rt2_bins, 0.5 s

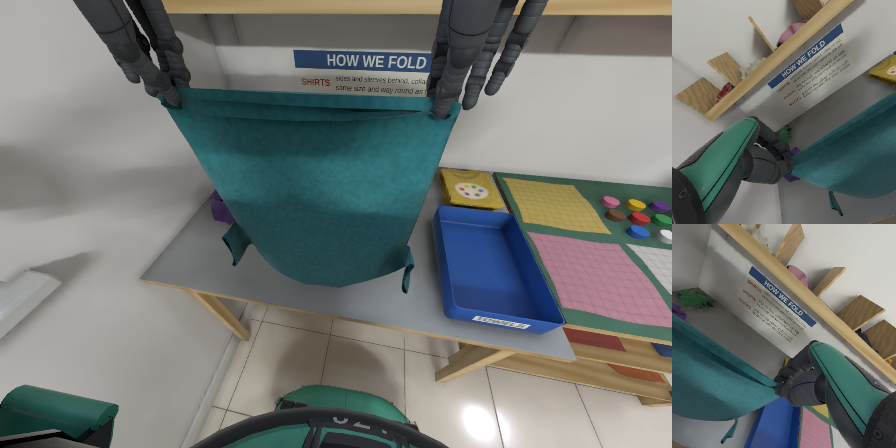R 371 -53 475, 18 0 -98, 98 0 18, 0, tips 13 40 125, 21 53 126, 3 51 126, -12 47 122, -27 48 110. L 369 237 474, 18 -1 -98, -98 -1 -18, 0, tips 16 -40 125, 21 -53 126, 5 -50 125, -12 -47 122, -27 -49 110. Base. Head 9 43. Camera 118 13 556, 66 11 -74, 15 -99 -1

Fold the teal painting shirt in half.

0 128 128 128 128 128 128 255 128 128 128 128 128 128 128 128 128 128 128 128 128 128 128 128 128 128 128 128 128 255 128 128 128 128 128 128 128 128 128 128 128 128 128 128 128 128 128 128 128 128
